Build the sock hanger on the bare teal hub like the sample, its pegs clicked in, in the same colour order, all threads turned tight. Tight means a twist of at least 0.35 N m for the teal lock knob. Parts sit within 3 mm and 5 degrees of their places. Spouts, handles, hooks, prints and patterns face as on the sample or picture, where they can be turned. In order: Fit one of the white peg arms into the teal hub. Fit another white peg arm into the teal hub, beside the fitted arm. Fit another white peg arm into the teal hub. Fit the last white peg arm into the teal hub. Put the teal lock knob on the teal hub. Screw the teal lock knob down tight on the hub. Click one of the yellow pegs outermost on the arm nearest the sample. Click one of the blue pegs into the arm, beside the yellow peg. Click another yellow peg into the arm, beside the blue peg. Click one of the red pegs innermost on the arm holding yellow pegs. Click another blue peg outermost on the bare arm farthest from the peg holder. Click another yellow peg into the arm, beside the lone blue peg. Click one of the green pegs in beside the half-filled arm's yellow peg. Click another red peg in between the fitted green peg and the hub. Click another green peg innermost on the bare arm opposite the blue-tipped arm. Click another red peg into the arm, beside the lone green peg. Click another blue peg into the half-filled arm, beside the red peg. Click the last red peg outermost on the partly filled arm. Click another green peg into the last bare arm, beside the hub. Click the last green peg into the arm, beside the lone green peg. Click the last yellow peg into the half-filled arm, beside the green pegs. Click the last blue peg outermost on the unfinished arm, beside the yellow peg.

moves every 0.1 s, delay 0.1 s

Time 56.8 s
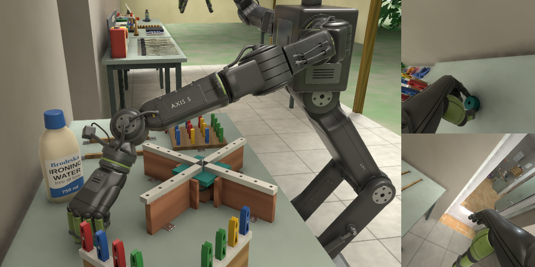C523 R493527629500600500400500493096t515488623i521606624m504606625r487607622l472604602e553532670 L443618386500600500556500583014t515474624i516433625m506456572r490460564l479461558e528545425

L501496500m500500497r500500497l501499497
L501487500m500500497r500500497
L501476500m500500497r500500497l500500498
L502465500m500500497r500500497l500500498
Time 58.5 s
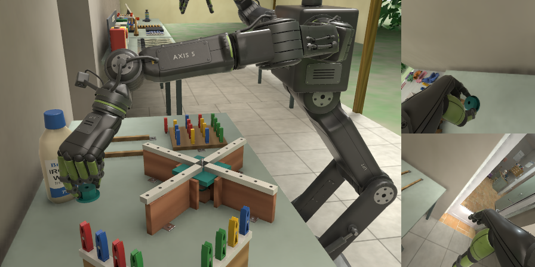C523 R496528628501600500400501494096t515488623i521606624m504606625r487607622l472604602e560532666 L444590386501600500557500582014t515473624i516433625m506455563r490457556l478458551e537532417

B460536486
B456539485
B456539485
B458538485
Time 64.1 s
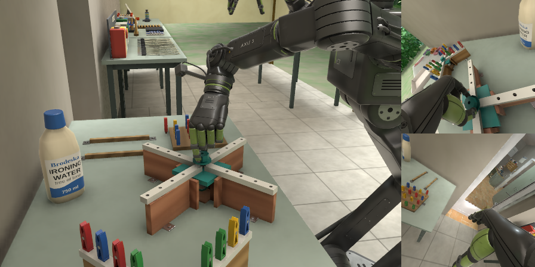C523 R541527605500600500400500502096t515488623i521606624m504606625r487607622l472604602e604532640 L496595431500600500554500584014t516473624i515433625m506455563r490457556l478458551e558520399

L500498500500554501500t500483496
L501499499500554500500
L501498499499550500500
L501498500500545501500
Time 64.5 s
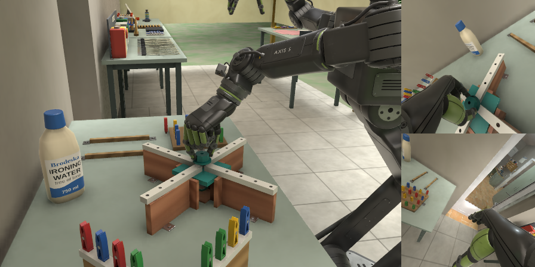C523 R541527604500600500400500502096t515488623i521606624m504606625r487607622l472604602e604533640 L496595431501600500598499520014t516473624i515433625m506455563r490457556l478458551e574525385

L501499500500541500500
L501499500500537500500
L500499500500533501500
L500499499500532501500
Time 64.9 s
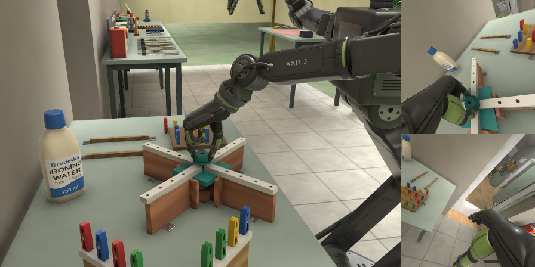C523 R541527604500600500400500502096t515488623i521606624m504606625r487607622l472604602e604532640 L496595432501600500594499465014t516473625i515434625m506455563r490457556l478458551e580528382

L500499499499533500500e499511499
L500499499499533500500
L501499499500534500500t499483495
L501500499500537500500
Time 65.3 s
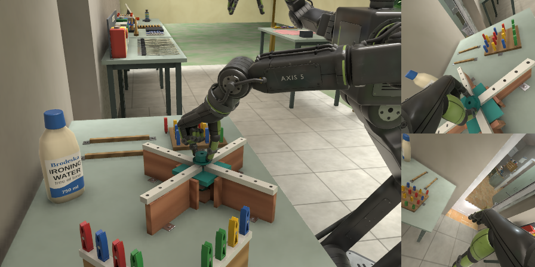C523 R541527605500600500400500502096t515488623i521606624m504606625r487607622l472604602e604533640 L496595431500600500565500424014t517473625i515434625m506455563r490457556l478458551e577533382

L501500500500543500500
L501500500500548500500
L501500500499552499500e460506529
L501501500499555499500
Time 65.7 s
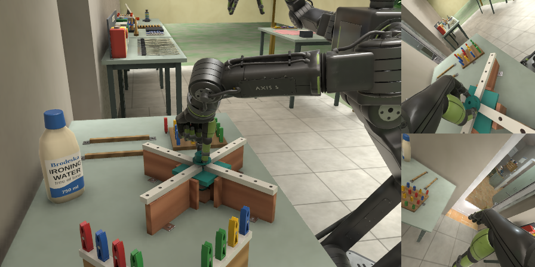C523 R541527604500600500400500502096t515488623i521606624m504606625r487607622l472604602e604532640 L496595431499600500502500400013t517473624i515433625m506455563r490457556l478458551e564536391

L501500500499556499500t497483495
L502500500499553499500e459502546
L502500500499546499500
L501499500499533499500
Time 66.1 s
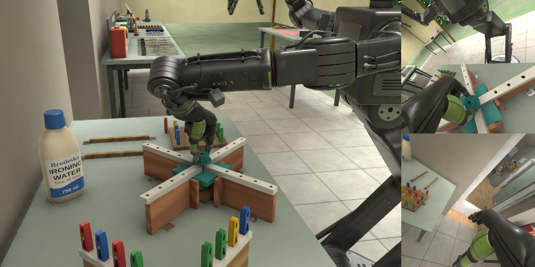C523 R541527605500600500400500502096t515488623i521606624m504606625r487607622l472604602e604532640 L496595431499600501438500422013t516473624i515433625m506455563r490457556l478458551e551538404

L501499500499517499500
hold
hold
hold
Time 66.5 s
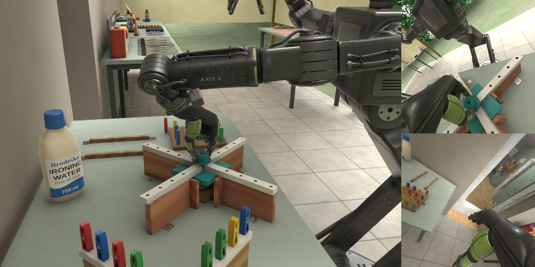C523 R541527604500600500400500502096t515488623i521606624m504606625r487607622l472604602e604532640 L496595431500600501422501437013t515472624i515433626m506455563r490457556l478458551e546538412

Lt499490497i501511497
Lt500498500i500502500
Lt500502500i500498500
Lt500504500i500497500
Lt499507500i500494500m500500502r500501501l500501501
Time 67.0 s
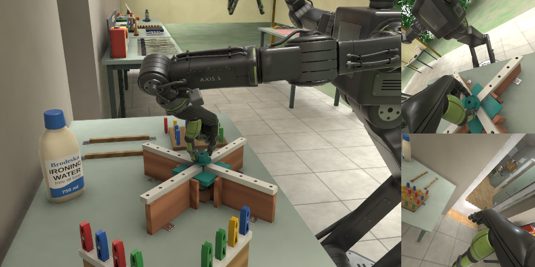C523 R541527605500600500400500502096t515488623i521606624m504606625r487607622l472604602e604532640 L496595432500600501422501437016t516474625i515431626m506455563r490457556l478458551e546538412

Li500494500m500501506r500501502l500500503
Lt500504500i500497500r500502506l500501504
Lm500500506r500501504l501503504
L502499499499495500500m500500506r500501506l501502505
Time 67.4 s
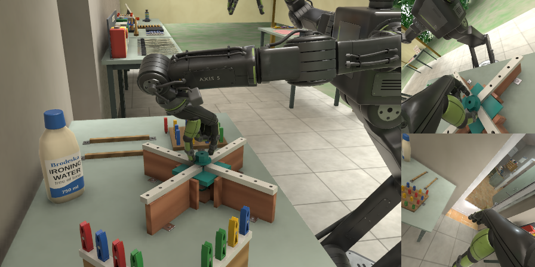C523 R541527605500600500400500502096t515488623i521606624m504606625r487607622l472604602e604532640 L496595432500600501422500437025t515480624i515425626m506456569r490459561l478460555e546538412

L502499499499481500500r500501505
Re499501500 L502499498500466500500m500500503r500501503e520497471
L502499498501454501500r500500502l501500502
L502498499501447501500
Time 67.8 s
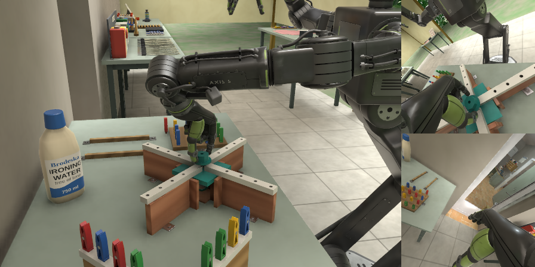C523 R541527605500600500400500502096t515488623i521606624m504606625r487607622l472604602e604533640 L496595431500600499458499409025t515481624i515425626m506456574r490460565l478461559e554537400

L502498500501445501500e542496460
L501498500501446501500
L501498501501450501500
L501498501501454501500e532488481
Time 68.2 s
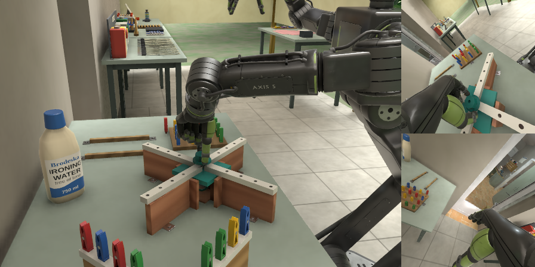C523 R541527604500600500400500502096t515488623i521606624m504606625r487607622l472604602e604533640 L496595431500600499527499404025t515481624i515425626m506456574r490460566l479461560e568536388

L501499501501459501500
L501499500501465500500
L501499500501467500500
L501499501500467500500
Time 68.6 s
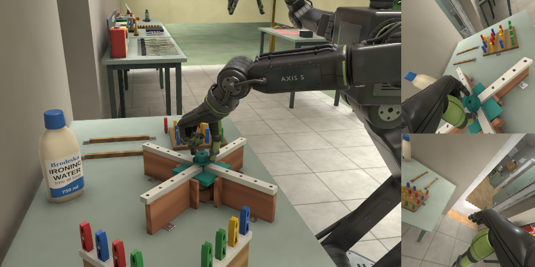C523 R541527604500600500400500502096t515488623i521606624m504606625r487607622l472604602e603533640 L496595431501600500580499440025t515481624i515425626m506456574r490460566l479461560e580531381

L501499501500467500500e504498498
L500498500501467500500
L500498500501466501500e495503502
L500499500500462501500
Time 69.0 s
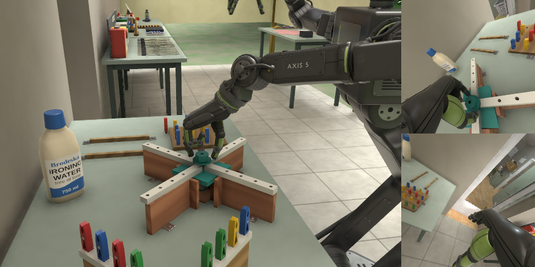C523 R541527604500600500400500502096t515488623i521606624m504606625r487607622l472604602e604533640 L496595431501600500599499486025t515481624i515425626m506456574r490460566l479461560e579531381

L500499499500458500500
L499498500500454500500
L500499500500448500500e464494524
L500500500500445500500
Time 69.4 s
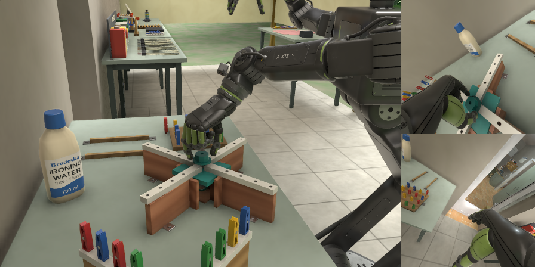C523 R541527604500600500400500502096t515488623i521606624m504606625r487607622l472604602e604533640 L496595431500600500585499553025t515481624i515425626m506456574r490460566l479461560e568530388

L500499500500445500500e460495535
L501499500500444500500
L501499499500444500500
L502500500501444499500e471498537
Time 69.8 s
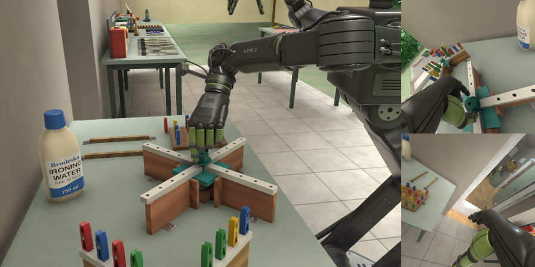C523 R541527605500600500400500502096t515488623i521606624m504606625r487607622l472604602e604533640 L495595431499600500517500599025t515481624i515425626m506456574r490460566l479461560e553530403

L502501499501445499500e475489538
L501499499500449499500e481492533
L501498499500457500500e486496526
L501499499500471500500t500495500i500506500
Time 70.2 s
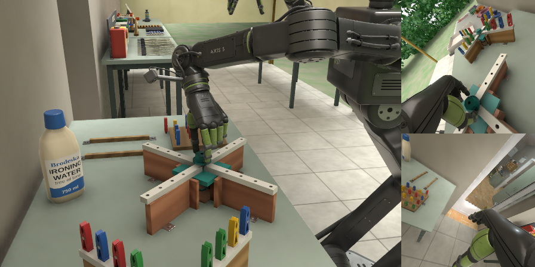C523 R541527605500600500400500502096t515488623i521606624m504606625r487607622l472604602e604533640 L496595432500600500445500583025t515481624i515425626m506456574r490460566l479461560e545527417

L501499499500487500500
Lt500495500i500507500
Lt500496500i500507500
Lt500496500i500502499
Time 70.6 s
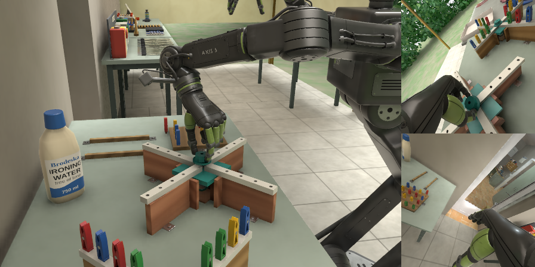C523 R541527605500600500400500502096t515488623i521606624m504606625r487607622l472604602e604533640 L496595431500600499435501576016t515475624i515432626m506456574r490460566l479461560e544527418

Lt500496500i500501499
Lt500495499i501509498l500500499
Lt501489497i502516496m500500497r500500497l500500497
Lt501484495i503522494
Li503520494m500500497r500500497l501500497
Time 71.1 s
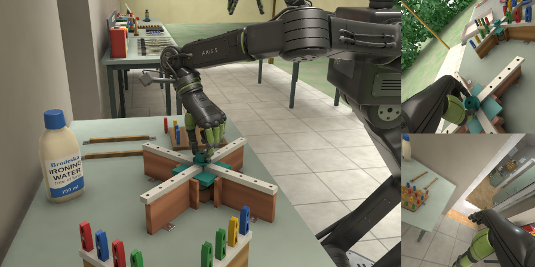C523 R541527605500600500400500502096t515488623i521606624m504606625r487607622l472604602e604533640 L496595431500600499436501576013t515473624i515434626m506456572r490460564l479461557e544527418

L501499500501508500500m500500497r500500497l501499497
L501499500500523500500m500500497e505489494
L500499500500537501500m500500497r500500497l500499498
L500499500500548501500
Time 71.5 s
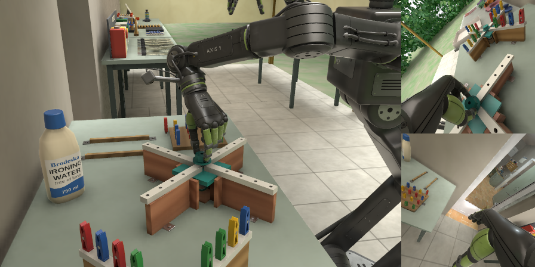C523 R541527605500600500400500502096t515488623i521606624m504606625r487607622l472604602e604533640 L496595431500600500455501589013t516473624i515434626m506456569r490460561l479460555e545525417

L501498500500554500500m500500497r500499497l500500498
L501498500500555500500e523490471
L501499500500554500500m500500497r500499498l500499498
L501499500500555500500e533505462
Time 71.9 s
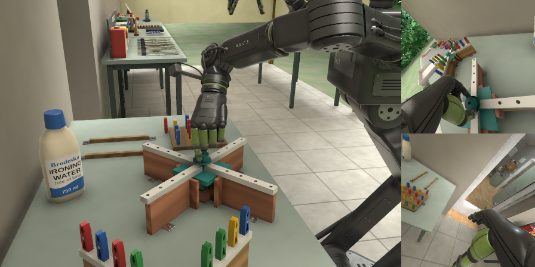C523 R541527605500600500400500502096t515488623i521606624m504606625r487607622l472604602e604533640 L496595431500600500533500594013t515473624i515434626m507456565r490459558l479460553e553520406

L501498499500554500500
L501498499500556501500m500499499r500499499l500499499
L501498499500552501500
L501499499500547500500e530508479
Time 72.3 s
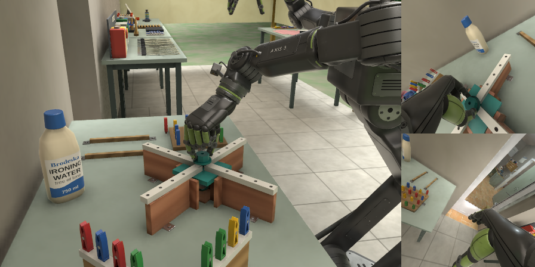C523 R541527604500600500400500502096t515488623i521606624m504606625r487607622l472604602e603533640 L496595431500600500595500530014t516474624i515434626m507455563r490458556l478458551e572525386

L501499500500542500500
L501499500500538500500
L501499499500534500500
L501499499500532500500
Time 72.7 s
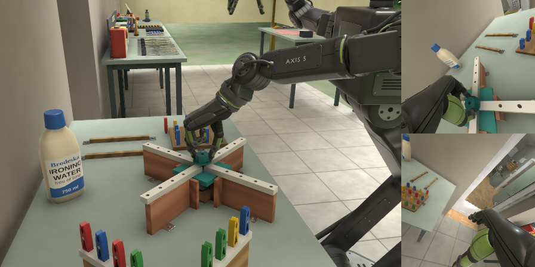C523 R541527604500600500400500502096t515488623i521606624m504606625r487607622l472604602e604533640 L496595431501600500596499472014t516474624i515434626m507455563r490458556l478458551e580527382

L501499499500532500500e501511498
L501499498499532500500e498517499
L501499498499533500500
L501499498500535500500
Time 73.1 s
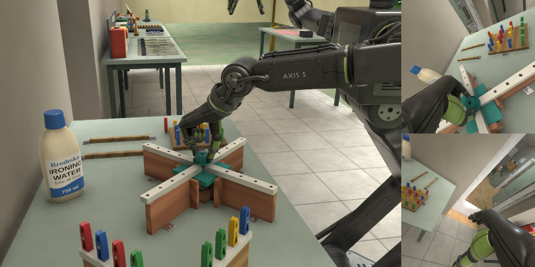C523 R541527605500600500400500502096t515488623i521606624m504606625r487607622l472604602e603533640 L496595431501600499572499430014t517474624i516434626m507455563r490458556l478458551e578533382

L501499499500540500500
L501500499500545500500
L502500499499550500500
L502500498499553500500
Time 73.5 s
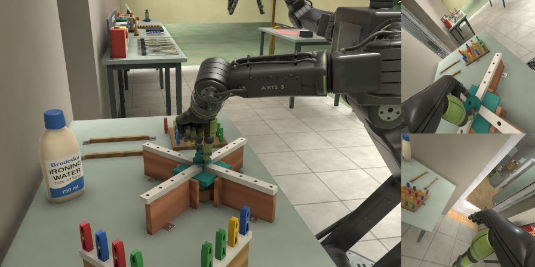C523 R541527605500600500400500502096t515488623i521606624m504606625r487607622l472604602e603533640 L496595432500600500524500403014t517474624i516434626m507455563r490458556l478458551e571536386

L501500498499555499500e454503540
L501500498499555499500
L501500498498551499500
L502500499498542499500
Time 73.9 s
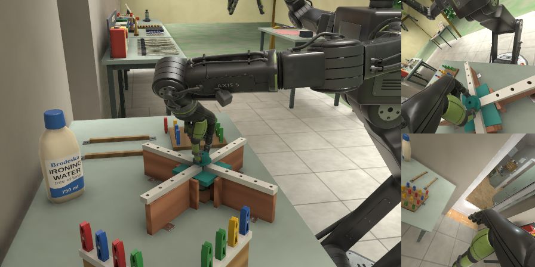C523 R541527605500600500400500502096t515488623i521606624m504606625r487607622l472604602e604533640 L496595432499600501439501420014t517473624i515434626m507455563r490458556l478458551e551539405

L502499498498527499500
L501499498499511499500
L501499498499503500500
hold
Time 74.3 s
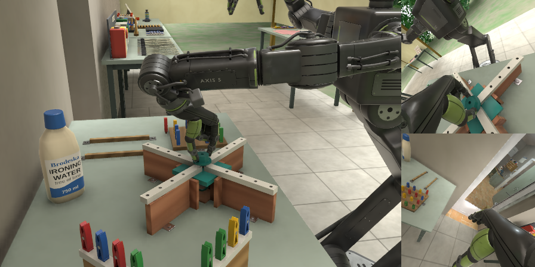C523 R541527605500600500400500502096t515488623i521606624m504606625r487607622l472604602e604533640 L496595432500600502422501437014t517473624i515434626m507455563r490458556l478458551e547539411

Lt499485496i502517495r500499499
Lt500493498i501508498
Lt500501500i500499500r500501500
Lt500503500i500498500r500501501
Lt500505500i500496500
Lt500507500i501494500m500501504r500500503l500501501
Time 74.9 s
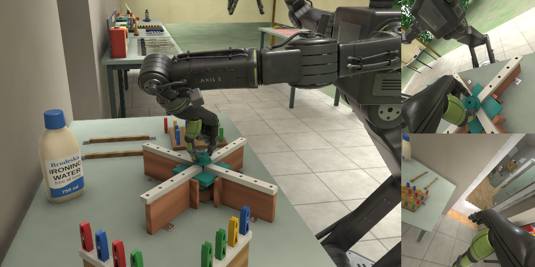C523 R541527605500600500400500502096t515488623i521606624m504606625r487607622l472604602e604533640 L496595431500600501422500438017t516475624i515431626m507455563r490458556l478458551e547539411

Lt499504500i500494499m500500506r500501504l501502505
Li500497499m500500506l500501504
Lm500500506r500501506l501502504
Re500500500 L502499499500489500500i500501500m500501505l501502503e504497493
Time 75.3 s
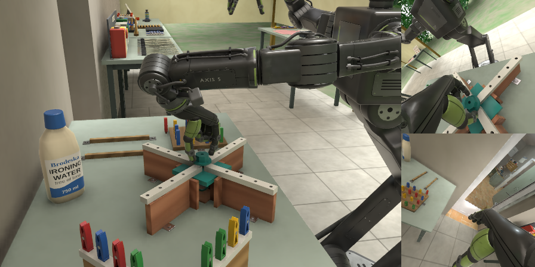C523 R541527605500600500400500502096t515488623i521606624m504606625r487607622l472604602e604533640 L496595431500600500422500438025t516480624i515425625m507456569r490459560l478460555e547539411

L502499498500474500500r500500504l501501503
L502499497500460500500
L501499498500451501500l500500502e534498460
L501498499500446501500
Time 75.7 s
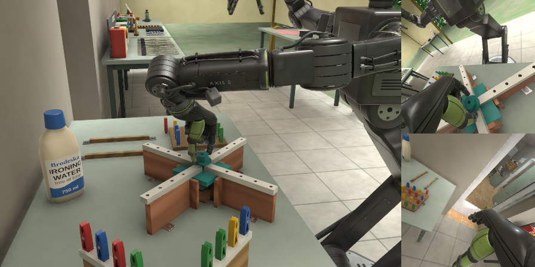C523 R541527605500600500400500502096t515488623i521606624m504606625r487607622l472604602e604532640 L496595431500600499456500410024t516480624i515426625m507457574r490459565l479461558e556538398

L501498500501444501500m500500501r500500501l500500501e544494462
L501499501501447501500
L501498501501450501500
L500497501501454501500e529488484
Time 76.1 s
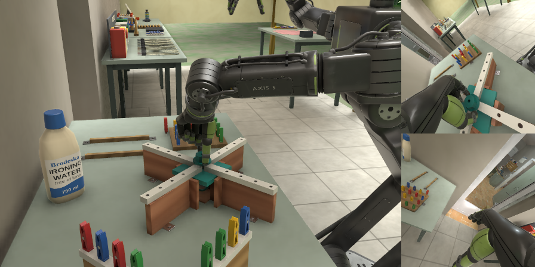C523 R541527604500600500400500502096t515488623i521606624m504606625r487607622l472604602e604532640 L496595431501600499536499407024t516480624i515426625m507457574r490459566l479461560e574535384

L500498501501461501500
L501498501501466501500
L501498501501467501500
L501499500501467500500
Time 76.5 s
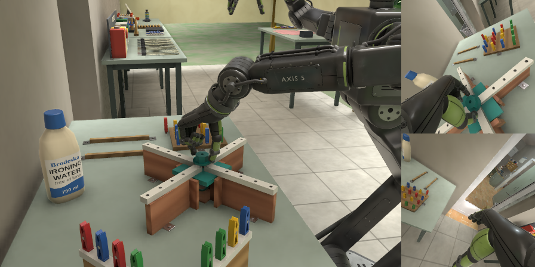C523 R541527604500600500400500502096t515488623i521606624m504606625r487607622l472604602e604533640 L496595431500600500581500442024t516480624i515426625m507457574r490459566l479461560e580531381

L500499500500467500500
L500499500500467500500
L500499501500464500500
L500499500500459500500
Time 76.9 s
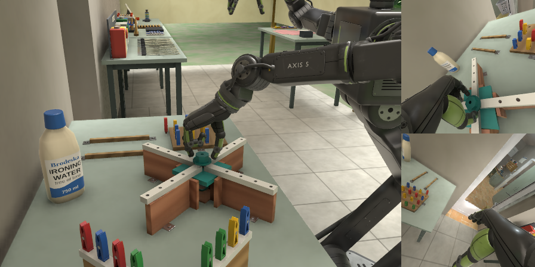C523 R541527604500600500400500502096t515488623i521606624m504606625r487607622l472604602e604533640 L496595431501600500599499488024t516480624i515426625m507457574r490459566l479461560e578530382

L500498500501455501500
L500499500501450501500
L500499500500446500500
L500499500500444500500e459494534
